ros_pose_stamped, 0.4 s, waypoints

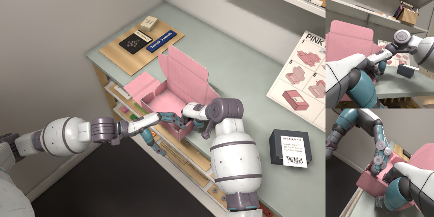R 771 81 821, 4 1 -100, -3 100 1, 5, tips 21 50 152, 29 75 152, 6 74 154. L 651 84 876, 31 -72 -62, -93 -9 -36, 101, tips 21 3 153, 29 -118 155, 6 -119 156. Base. Camera 339 -283 1780, 35 45 -82, 72 -69 -7
right_pose: {position: {x: 0.7706, y: 0.0815, z: 0.8212}, orientation: {x: -0.013, y: 1.000, z: 0.007, w: 0.018}}
right_gripper: {position: 0.0045}
right_thumb: {thumb_x: 0.0208, thumb_y: 0.0496, thumb_z: 0.1523}
right_index: {index_x: 0.0293, index_y: 0.0750, index_z: 0.1523}
right_middle: {middle_x: 0.0058, middle_y: 0.0740, middle_z: 0.1535}
left_pose: {position: {x: 0.6508, y: 0.0845, z: 0.8759}, orientation: {x: 0.614, y: -0.657, z: 0.412, w: 0.149}}
left_gripper: {position: 0.1008}
left_thumb: {thumb_x: 0.0212, thumb_y: 0.0026, thumb_z: 0.1532}
left_index: {index_x: 0.0294, index_y: -0.1178, index_z: 0.1550}
left_middle: {middle_x: 0.0060, middle_y: -0.1194, middle_z: 0.1556}
base: {forward: 0.0000, left: 0.0000, turn_left: 0.000}

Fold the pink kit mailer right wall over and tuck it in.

right_pose: {position: {x: 0.7716, y: 0.0819, z: 0.8240}, orientation: {x: 0.008, y: 1.000, z: -0.003, w: 0.014}}
right_gripper: {position: 0.0000}
right_thumb: {thumb_x: 0.0248, thumb_y: 0.0760, thumb_z: 0.1415}
right_index: {index_x: 0.0293, index_y: 0.0627, index_z: 0.1489}
right_middle: {middle_x: 0.0059, middle_y: 0.0664, middle_z: 0.1501}
left_pose: {position: {x: 0.6404, y: 0.1081, z: 0.9028}, orientation: {x: 0.605, y: -0.691, z: 0.355, w: 0.171}}
left_gripper: {position: 0.0882}
left_thumb: {thumb_x: 0.0213, thumb_y: -0.0057, thumb_z: 0.1532}
left_index: {index_x: 0.0293, index_y: -0.1109, index_z: 0.1550}
left_middle: {middle_x: 0.0048, middle_y: -0.1130, middle_z: 0.1546}
